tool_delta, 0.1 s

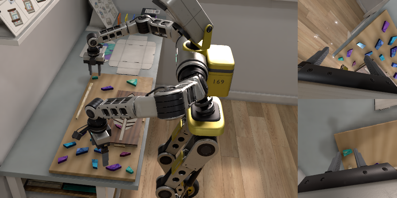R -271 1040 1619, 0 100 0, 100 0 -9, 39. L -154 925 889, 0 100 -1, -45 1 89, 110. Base. Camera 1097, 2 60 80, 100 -3 0

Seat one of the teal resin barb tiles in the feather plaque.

R499499503500500500500 L500500500 B500500500
